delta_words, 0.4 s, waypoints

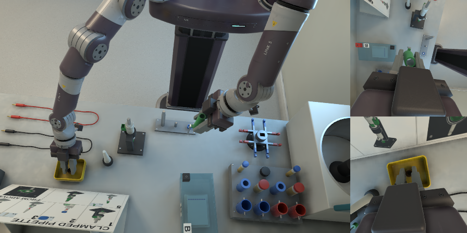R -310 1003 310, -3 87 -50, -100 1 7, 19. L 126 702 363, -43 90 3, 8 0 100, 29. Base. Camera 1809, 7 88 48, 100 -8 0

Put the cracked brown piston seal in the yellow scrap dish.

R right 1 down 3 tipaway 0 open 12 L left 1 near 1 close 29 B500500500
